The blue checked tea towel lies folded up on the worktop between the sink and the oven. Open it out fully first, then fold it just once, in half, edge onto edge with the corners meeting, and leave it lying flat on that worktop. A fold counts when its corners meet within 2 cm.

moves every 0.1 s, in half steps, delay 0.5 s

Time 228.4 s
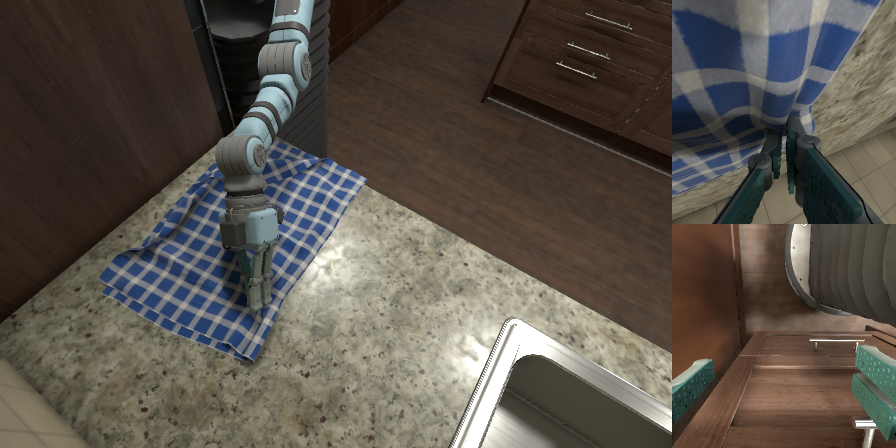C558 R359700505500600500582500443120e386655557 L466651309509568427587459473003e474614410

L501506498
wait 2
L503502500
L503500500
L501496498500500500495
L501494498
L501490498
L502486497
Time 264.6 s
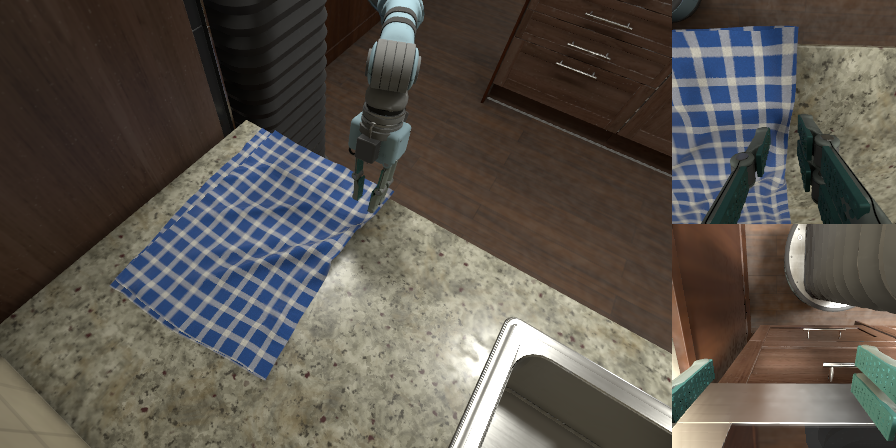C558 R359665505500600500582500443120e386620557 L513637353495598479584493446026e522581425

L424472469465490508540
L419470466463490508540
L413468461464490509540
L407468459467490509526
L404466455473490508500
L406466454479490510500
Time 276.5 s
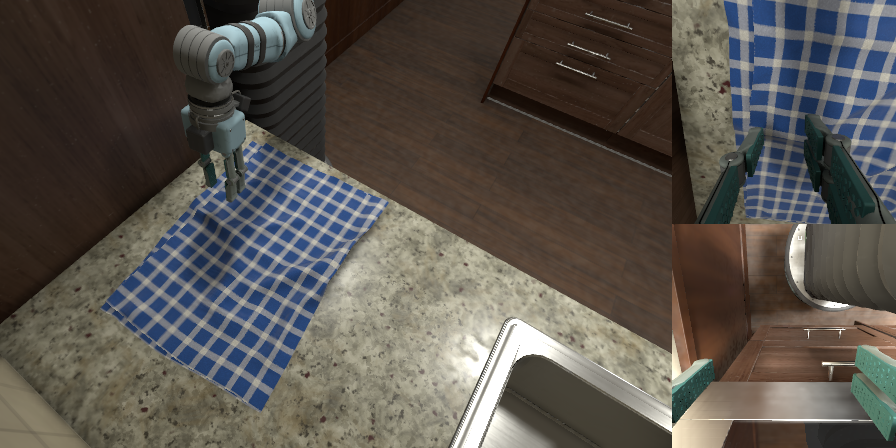C558 R359664505500600500582500443120e386619557 L448637362493599488591502458039e477597421

L499524536
L500508514505500496500
hold
hold
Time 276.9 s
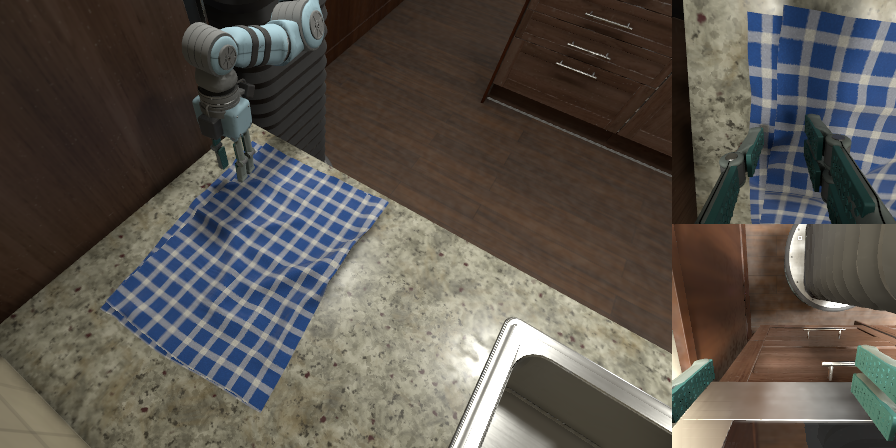C558 R359664505500600500582500443120e386619557 L449646378498600494591499459039e479606431

L501506498
L501514498
L500516500502500501500
L500514500
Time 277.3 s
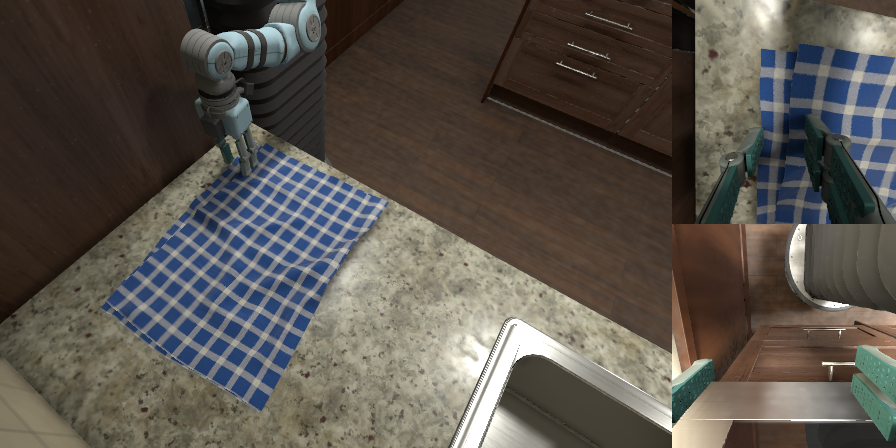C558 R359664505500600500582500443120e386619557 L449649383502600499591498458039e478608433

L500510500
L500506500
L500508500
hold
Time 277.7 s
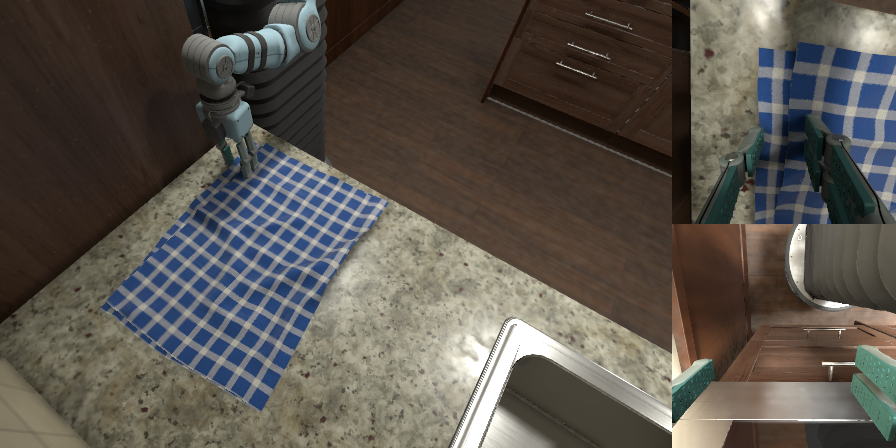C558 R359664505500600500582500443120e386619557 L449651383502600499591498458039e478608433

hold
L500508500501500498495
L497506500
L496506502500500500490
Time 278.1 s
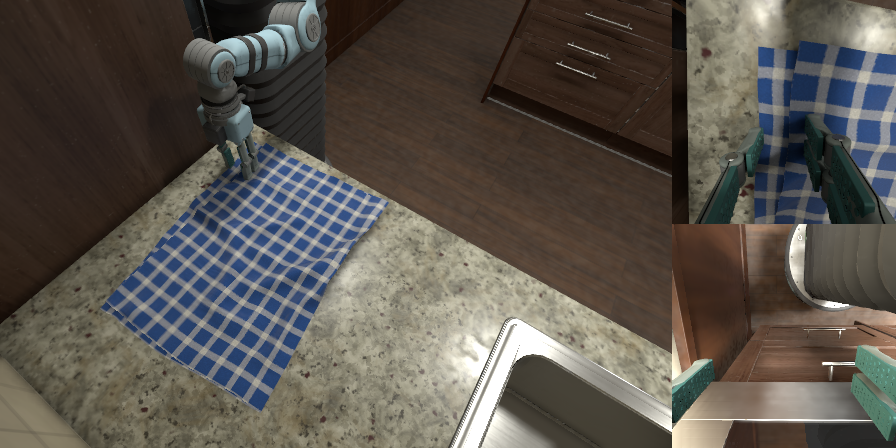C558 R359664505500600500582500443120e386619557 L449652383502600499591498458039e478608433

L496506502
L496504502500500500494
L495504504
R500500500 L493504503501500498495
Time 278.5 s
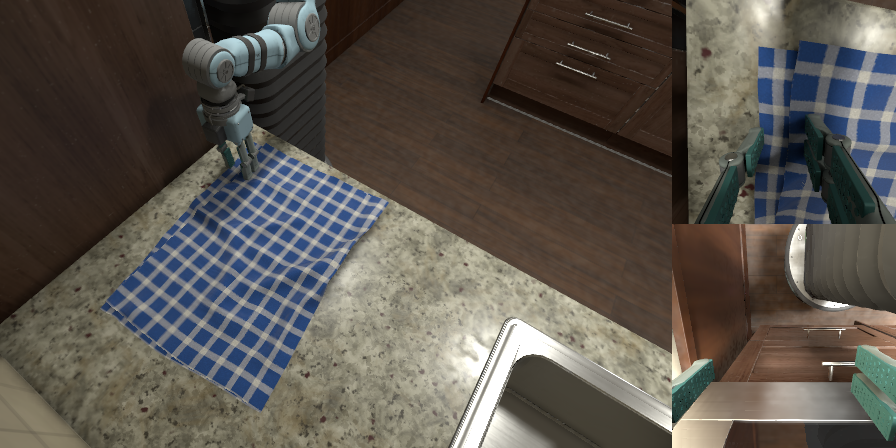C558 R359664505500600500582500443120e386619557 L449652383502600499591498458035e477608433

L493504503
L494504501500500500495
L493504503
L495504504498500499494
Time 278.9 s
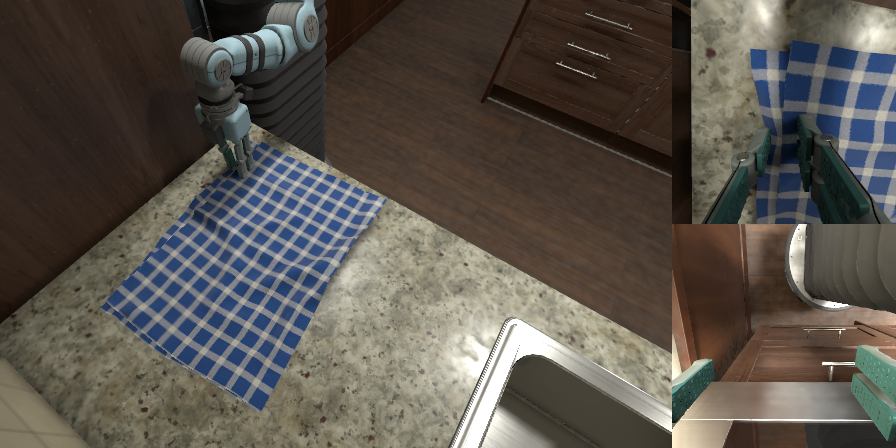C558 R359664505500600500582500443120e386619557 L448652383502600499591497458025e477608434

L495504504
L496504502
hold
hold
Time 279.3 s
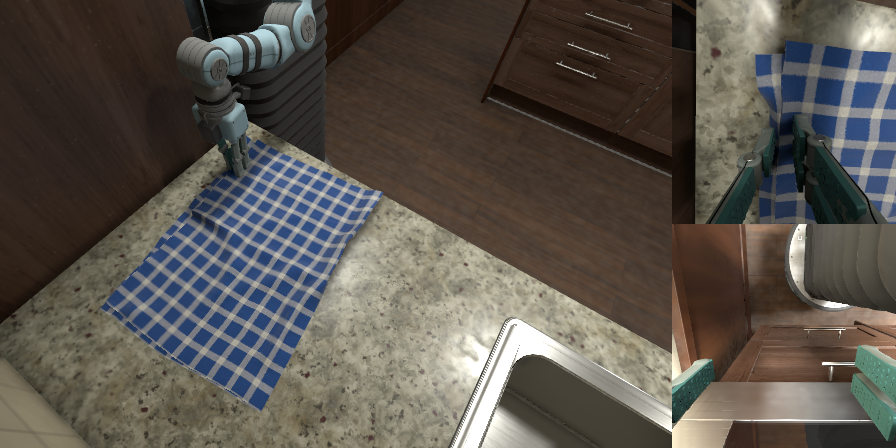C558 R359664505500600500582500443120e386619557 L447652384503600499591497458014e475609434

hold
L500504500500500500505
L501504498502500501500
L504504498502500501508
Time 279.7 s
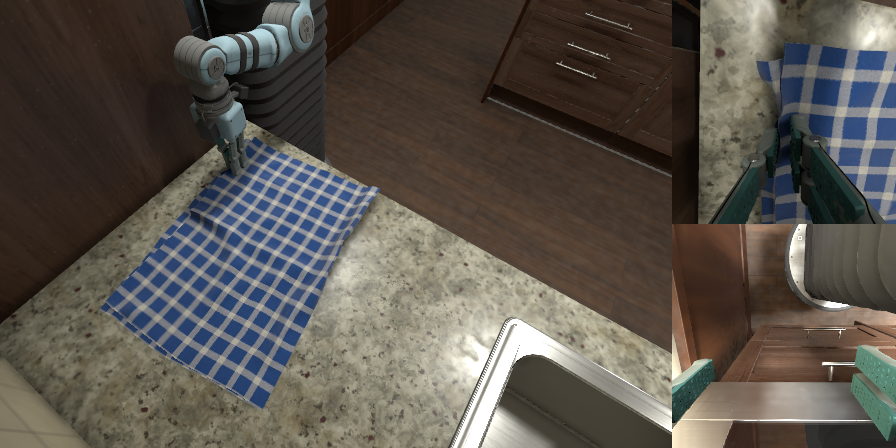C558 R359664505500600500582500443120e386619557 L446652384504600498591496458011e474609435

L507504497502500501500
L507504497502500501505
L507504497
L507506497500500500506
L507506497500500500500
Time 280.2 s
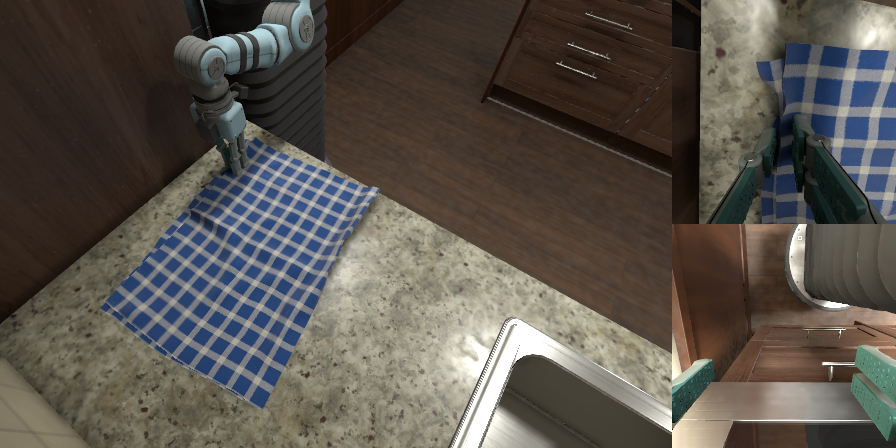C558 R359664505500600500582500443120e386619557 L446652384503600499591497458020e475609435

L507504497502500501505
L507504497
L505504496500500500505
L507504497
